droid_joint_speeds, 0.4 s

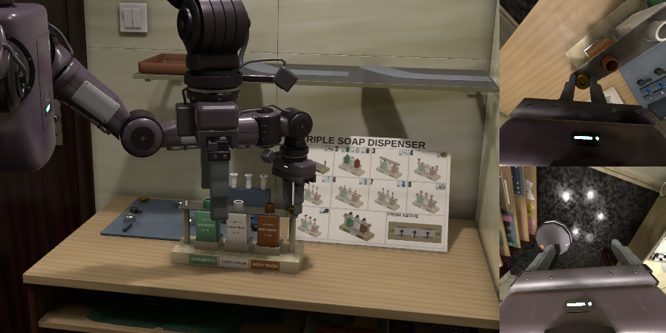R joints 0 135 -6 105 -71 42 109, 389 -470 446, 0 0 -100, 0 -100 0, 110. L joints 45 4 2 49 10 -94 13, 657 285 154, 0 1 -100, -47 88 0, 27. Torso joints 837. Base. Camera 306 -1300 721, 15 95 -28, 99 -15 1

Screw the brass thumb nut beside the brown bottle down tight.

[0.00, 0.00, 0.00, 0.00, 0.00, 0.00, 0.00, 0.00, 0.00, 0.00, 0.00, 0.00, 0.01, 0.00, 0.01, 0.67, 0.000, 0.000, 0.000, 0.000]
